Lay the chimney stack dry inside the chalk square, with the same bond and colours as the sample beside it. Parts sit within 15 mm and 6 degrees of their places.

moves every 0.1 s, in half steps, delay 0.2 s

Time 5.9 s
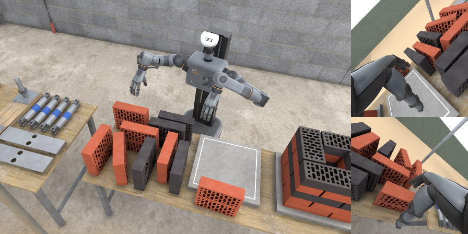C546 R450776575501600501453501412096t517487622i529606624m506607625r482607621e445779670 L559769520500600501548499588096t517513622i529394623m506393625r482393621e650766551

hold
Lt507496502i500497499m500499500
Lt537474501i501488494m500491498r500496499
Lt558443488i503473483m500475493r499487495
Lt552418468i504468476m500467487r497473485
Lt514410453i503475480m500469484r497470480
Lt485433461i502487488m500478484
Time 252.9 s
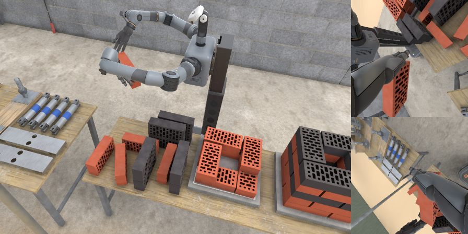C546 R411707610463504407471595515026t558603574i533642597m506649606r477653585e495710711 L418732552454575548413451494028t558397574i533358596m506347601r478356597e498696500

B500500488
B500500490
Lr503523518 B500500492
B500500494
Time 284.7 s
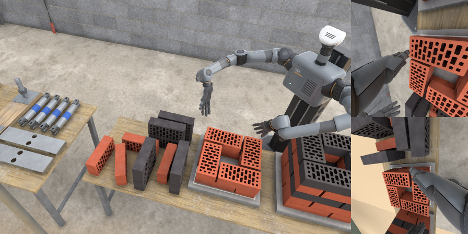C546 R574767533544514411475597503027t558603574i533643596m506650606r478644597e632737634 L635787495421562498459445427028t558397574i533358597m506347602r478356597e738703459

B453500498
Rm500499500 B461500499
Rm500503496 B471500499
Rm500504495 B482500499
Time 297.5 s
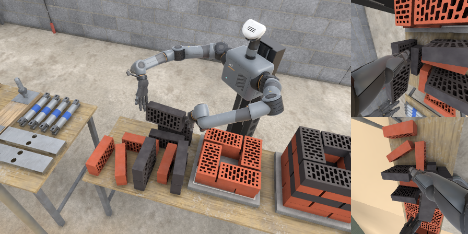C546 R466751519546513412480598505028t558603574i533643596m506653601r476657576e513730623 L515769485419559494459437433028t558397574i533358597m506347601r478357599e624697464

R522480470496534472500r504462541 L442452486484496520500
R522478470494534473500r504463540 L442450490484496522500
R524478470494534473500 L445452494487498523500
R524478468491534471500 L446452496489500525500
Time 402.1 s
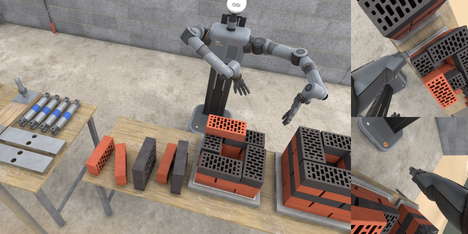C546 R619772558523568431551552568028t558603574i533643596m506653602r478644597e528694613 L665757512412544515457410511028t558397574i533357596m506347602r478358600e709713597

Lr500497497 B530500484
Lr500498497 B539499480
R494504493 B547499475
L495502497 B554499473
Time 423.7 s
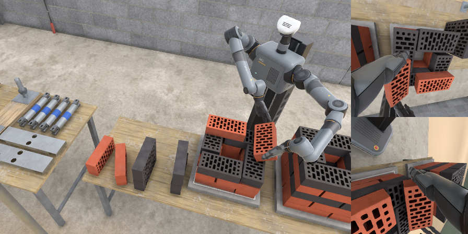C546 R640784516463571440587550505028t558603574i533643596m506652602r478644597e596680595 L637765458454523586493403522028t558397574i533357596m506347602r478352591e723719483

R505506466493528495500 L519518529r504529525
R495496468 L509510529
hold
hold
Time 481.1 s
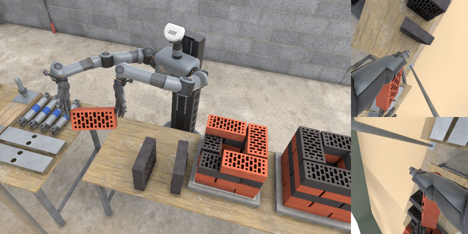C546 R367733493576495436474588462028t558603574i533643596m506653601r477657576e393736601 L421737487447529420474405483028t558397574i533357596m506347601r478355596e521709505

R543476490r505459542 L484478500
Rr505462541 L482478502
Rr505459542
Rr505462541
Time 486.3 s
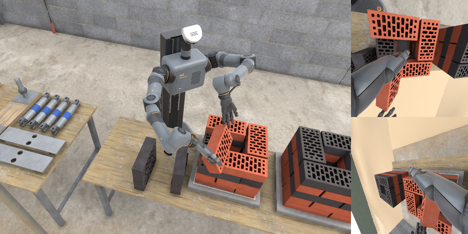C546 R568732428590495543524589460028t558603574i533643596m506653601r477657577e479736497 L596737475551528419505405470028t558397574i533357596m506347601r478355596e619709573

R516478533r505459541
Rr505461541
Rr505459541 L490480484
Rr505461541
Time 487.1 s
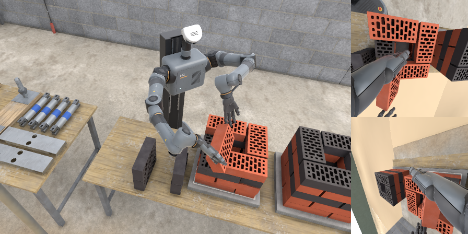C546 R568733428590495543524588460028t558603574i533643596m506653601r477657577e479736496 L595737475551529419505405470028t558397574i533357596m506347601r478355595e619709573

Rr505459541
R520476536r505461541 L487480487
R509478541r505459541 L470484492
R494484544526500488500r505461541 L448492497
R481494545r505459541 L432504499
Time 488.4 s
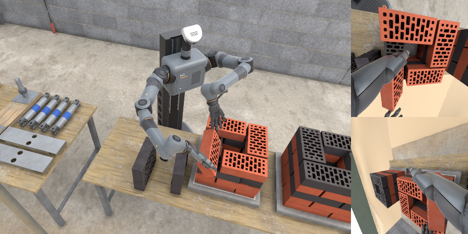C546 R558750430590494543525588460028t558603574i533643596m506653601r477655580e464745498 L579757479550529418506405470028t558397574i533357596m506347601r478352592e615714568

R510500526525498492500r505462537 L497490486r504531526
R512498526 L499490486r504531526
R512498526 L499492488477488509500
R508496527r504466530 L499490488
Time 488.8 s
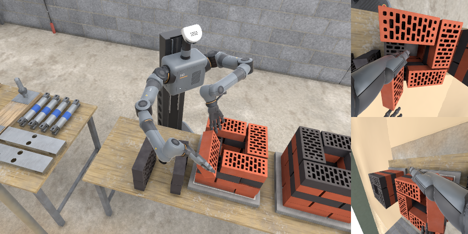C546 R557754429590493543526588460028t558603574i533643596m506653601r477650589e465747498 L579759480550529418506405470028t558397574i533357596m506347601r478352592e615715568

R504498528523498495500r504466529 L495492487r504532526
R498500529r504469527 L489492486477488507500r504532525
R491500533r504468526 L480492484r504532525
R482500539r504468526 L471494482r504531524
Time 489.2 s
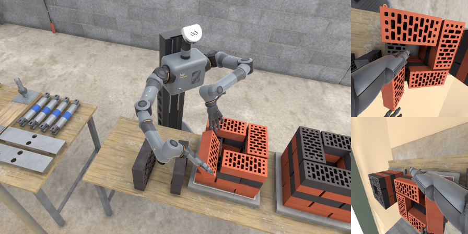C546 R553755429590493543525588460028t558603574i533643596m506653601r478647593e463748499 L576759481550529418507405471028t558397574i533357596m506347601r478354595e615715568

R475502543r504468525 L463496480477486507500r504531524
R472504547527496494500r504468525 L457500481r504531524
R472510549r504468525 L454506479
R474516549r504468526 L459510481473484508500
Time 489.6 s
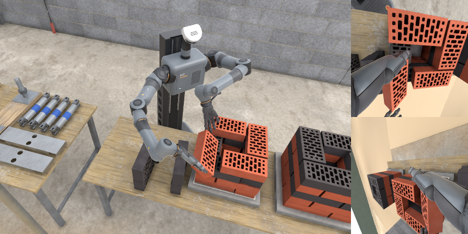C546 R545757432591494542525588459028t558603574i533643596m506653601r478648592e454748502 L569761482549530418507405469028t558397574i533357596m506347601r478353594e610716564

R482518547529496491500r504468526 L465512481r504531525
R493516543r504468526 L475510481
R505512540r504468526 L487506478r504531526
R514504536r504469526 Lr504533527
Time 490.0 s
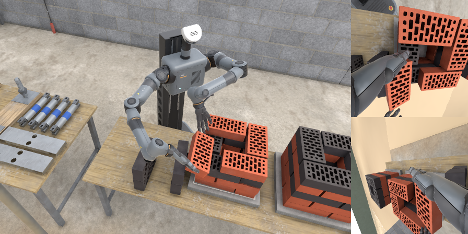C546 R536762434591494542525587458028t558603574i533643596m506653601r478649591e446749506 L559767484549530418506405469028t558397574i533357596m506347601r478352591e605717561

L506490474
R524494534 Lr504534528
Rr504469527
Rr504469527
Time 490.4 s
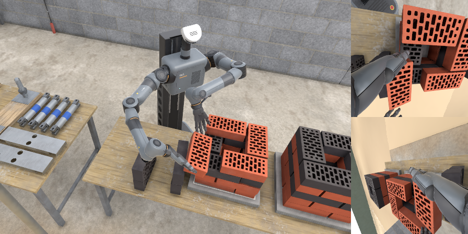C546 R535762434591494542525587458028t558603574i533643596m506653601r478649590e445750506 L558768484549531418507405469028t558397574i533357596m506347601r478351591e604718560

Rr504469527 Lr504531526
Rr504469527 Lr504531526
Rr504469527 Lr504534528
Rr504469527
Rr504469527
Rr504469527 Lr504534529
Rr504469527 Lr504534529
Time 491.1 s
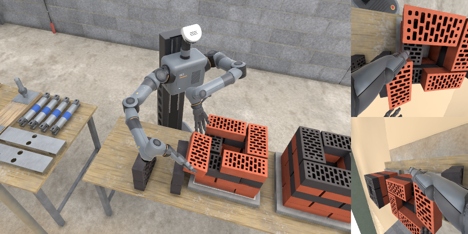C546 R535762435591494542525587458028t558603574i533643596m506653601r478649590e445749506 L558767484548531418508405469028t558397574i533357596m506347601r477350590e605718560

Rr504469527 Lr504534529
Rr504469527 Lr504534529
Rr504469527 Lr504534529
R533500529r504469527 L522494470r504534529
R545502525529498491500r504469527 L534496468472486504500r504534529
R556506522r504469527 L547498465r504534529
R562506519529500491500r504469527 L553498463474488504500r504534529
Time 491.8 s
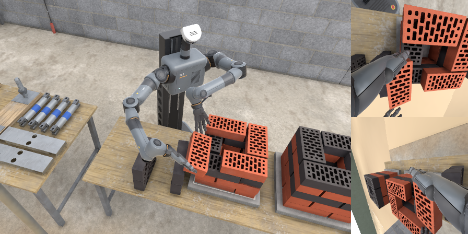C546 R537763434591494542525588458028t558603574i533643596m506653601r478649590e447750505 L560768483548531418508405469028t558397574i533357596m506347601r477350589e606718561

R561506517r504469527 L556500465r504534529
R561506517527500492500r504469526 L554500465474488504500r504534529
R555506516525502492500r504469526 L548498467476490503500r504534529
R547506516 L539498473r504534529
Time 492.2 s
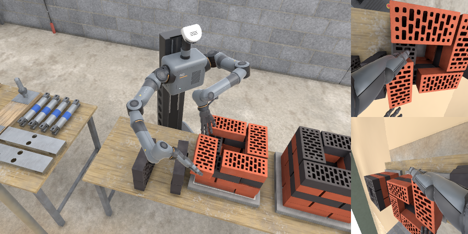C546 R546765432591494540524588459028t558603574i533643596m506653601r478649591e453752503 L570770481546530417507405469028t558397574i533357596m506347601r477350590e613720564

R533506517525500492500 L526500478478488503500r504534528
R522510516521498493500r504471524 L515502482r504531526
R514510515519498494500r504471524 L507502486480490502500r504532526
R511506514517498494500r504471523 L504500491482490504500r504531524
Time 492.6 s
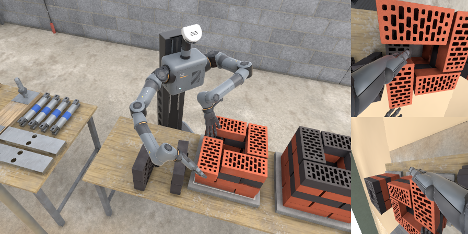C546 R549769429592494538523588458028t558603574i533643596m506653601r478644597e456754501 L575773480545530416505405469028t558397574i533357596m506347601r478354595e615721566

R505508503513500495500r504472521 L506506501488492501500r504530523
R497510488507500496500r503474519 L507510511492494500500r504528520
R497508484502496498500r503478514 L508506517494494499500r503526517
R495504489494494499500r502489507 L508498517495496497500r503522513
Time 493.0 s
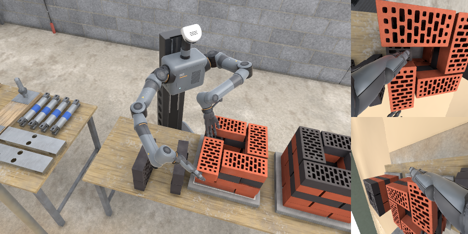C546 R547772426592495538523587456028t558603574i533643596m506653601r480626613e458755501 L574775484545531416504406467028t558397574i533357596m506347601r480370610e616721566

R498506502486488501500r501498501 L506490509r502513507
R501508514482482502500r500506498 L502482502r501503502
R502510518478478503500r500509495 L500476498r500496498
R502510520474478502500r500509494 L499474496r500493497
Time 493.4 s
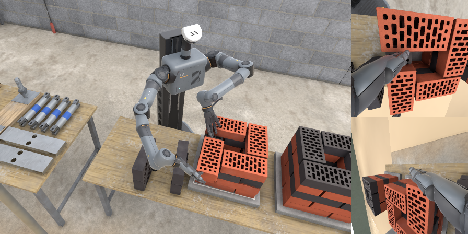C546 R547774428588502548527581448028t558603574i533643596m506653601r480624615e461755500 L575773486546530416503405468028t558397574i533357596m506347601r481382617e617720567

R502512520472478502500r499516487 L500476498r500491495
R500514520472476504500r498515486 L500476500498500500500r499489493
R500514520472476504500r499512488 L500476502r499485488
R502516518472478504500 L500476502r499487489
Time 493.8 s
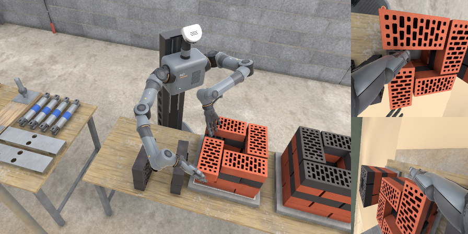C546 R546777433578515561536570438028t558603574i533643596m506653601r479640601e462756500 L575768485546529416504405470028t558397574i533357596m506347601r480371611e617718568

R500516516472478504500r500503497 L500478500r499490491
R500516516474478504500 L502478500r499492492
R502514518480482502500e496494501 L502482502
R505510521488486501500 L500488502
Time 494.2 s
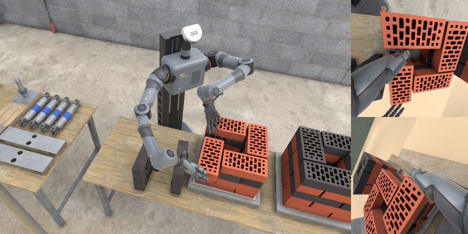C546 R546781436567529568544559432028t558603574i533643596m506653601r478644597e463755500 L575764485546529416504405470028t558397574i533357596m506347601r478359600e617716569

R509504531496490499500
R513502540502494500500 L500498500
R515500548504498499500 L498498500
R517500558504498499500 L498496500
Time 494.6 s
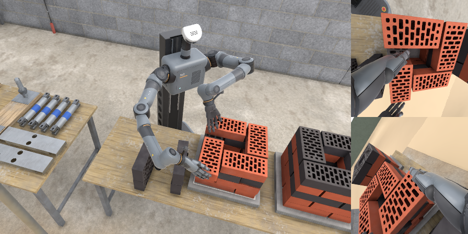C546 R548782443562532571549556433030t558603574i533644595m506655599r478647594e459755501 L575762485546529416504405470028t558397574i533357596m506347601r478356597e617715569

R520500571 L498492502
R525502583m500495506r501496506 L499490506
R529500586508492500500i499496505m500492511r501494508 L500490510
R530500577i499496505m500491512r501493509 L504490509
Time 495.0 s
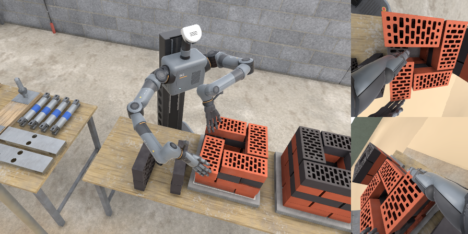C546 R549783451564534569547554430033t558603574i534645593m506660592r477651588e449754505 L574761484546529416503405469028t558397574i533357596m506347601r478356597e617715568

R522500551i499495506m500490513r501492511
R508500519506496499500m500489513r501492510 L503496503
R499500496504498499500m500488513r501491511 L498498502
R493498485502500500500m500489512r501490511 L498498502
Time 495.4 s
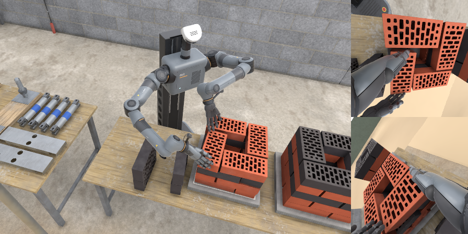C546 R552783459563534570547554431029t558603574i533641598m506656598r478647594e446753506 L574760485546529416504405470028t558397574i533357596m506347601r478356597e617714569

R495498487m500491510r501491510
R497500495m500493507 L498500500
Ri500502497m500496504 L496500499
R498498502i500503497m500497503r500499501
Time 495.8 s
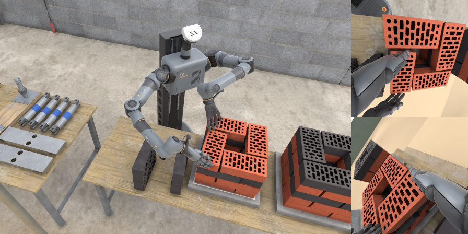C546 R551782457563534569547554430024t558603574i533640600m506648607r479639603e447754505 L574760486546529416504405470028t558397574i533357596m506347601r478356597e617714569

Rr500500499
Rm500498502r500501498
R502500502500500500500m500499501r500502498
Rm500499500r500504496 L500498502
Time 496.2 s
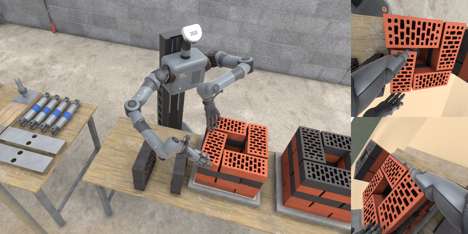C546 R551782457563533570547555431025t558603574i533643596m506647608r479639602e447754506 L574760485546528416504405470028t558397574i533357596m506347601r478356597e616714569

Rm500501499r500505496 L503498503
Rm500502498r500504496
R502498502m500505495r500502498 L502500502
Rm500505495
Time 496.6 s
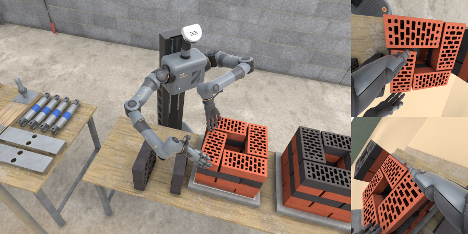C546 R551782457563534570547555431026t558603574i533643597m506648606r478644598e447754506 L574760486546528416504405470028t558397574i533357596m506347601r478356597e617714569

R500492500r500499500
R500480500 L500498500
R500464500r500499500 L500496500
R500448502r500504495 L500494502
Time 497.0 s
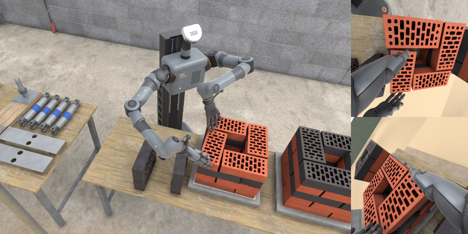C546 R551780457563534570547555431028t558603574i533643597m506653602r479641602e447753505 L574760486546529416504405470028t558397574i533357596m506347601r478356597e617714569

R500438502e499468496 L500494502
R500436500 L502494500
R500444500 L507496496502504502500
R498458500 L519498492505512503500
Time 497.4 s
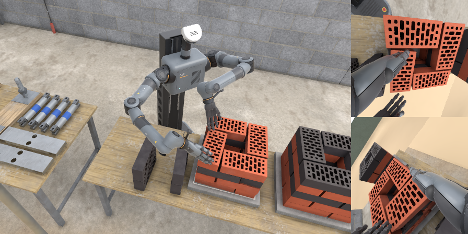C546 R551766457563534570547555431028t558603574i533643597m506653602r478641601e447747505 L574759486546529416504405469028t558397574i533357596m506347601r478356597e617714569

R500474500r500499500 L532500487507520503500
R502488500r500503496 L541502481507528505500
R502496500 L548504477510534506500
L551504478508536506500
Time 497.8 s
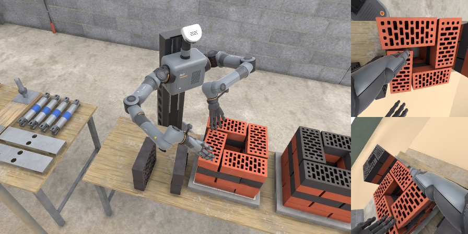C546 R551762457563534570547555431028t558603574i533643597m506653602r479640603e447745505 L580759483533534412501406465028t558397574i533357596m506347601r478356597e623716573

L547504479507536505500
L545504482505536505500
L545502482505536505500
Rr500499500 L546504484503536505500
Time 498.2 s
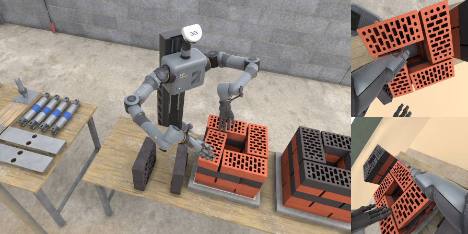C546 R551761457563534570547555431028t558603574i533643597m506653602r478641601e448745505 L590760477503540409495409460028t558397574i533357596m506347601r478356597e632722580

Rr500503496 L544504484501534506500
L541508489501532506500
L531512491501526504500
L519524494500516502500
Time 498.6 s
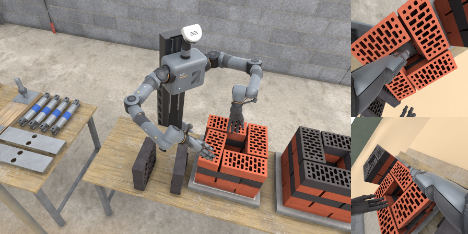C546 R551761457563534570547555431028t558603574i533643597m506653602r479641602e448745505 L598761475481542411490409460028t558397574i533357596m506347601r478356597e636728585

L510532498498510502500
Rr500499500 L504540499
Rr500503496 L502542500500500500500
L500544500
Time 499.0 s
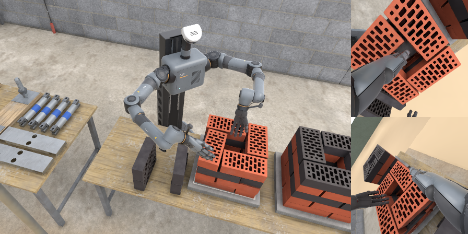C546 R551762457563534570547555431028t558603574i533643597m506653602r479641601e448745505 L601768474473541413488409461028t558397574i533357596m506347601r478356597e638733586

L498540500
L497534503e500502500
L493524504
L483510506
